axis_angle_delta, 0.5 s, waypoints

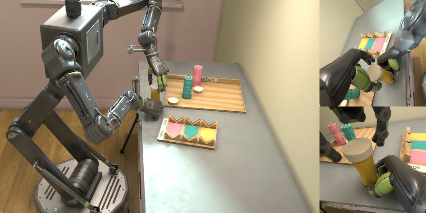R 364 91 13, -6 71 -70, 100 8 0, 28, tips 16 17 124, 16 77 126, 6 45 63, -10 43 56, -22 42 51. L 362 94 129, 0 0 -100, -75 66 0, 62, tips 15 -9 124, 23 -85 126, 7 -85 125, -10 -40 66, -22 -39 59. Base. Camera 646 -1458 1081, -14 82 -56, 98 20 5

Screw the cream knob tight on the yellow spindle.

right position: 0.0 -0.1 0.0; rotation: 0.99 -0.08 0.11 0.8; gripper: 1.4; thumb: 0.3 3.0 -0.8; index: 0.3 -2.9 -0.8; middle: 0.0 0.0 0.0; ring: 0.1 0.0 0.0; little: 0.1 -0.1 0.1
left position: 0.2 0.0 0.0; rotation: -0.01 0.00 1.00 59.2; thumb: 0.0 0.1 0.0; index: 0.1 0.0 0.0; middle: 0.0 0.0 0.0; ring: 0.0 0.0 0.0; little: 0.1 0.0 -0.1
base: 0.0 0.0 0.0
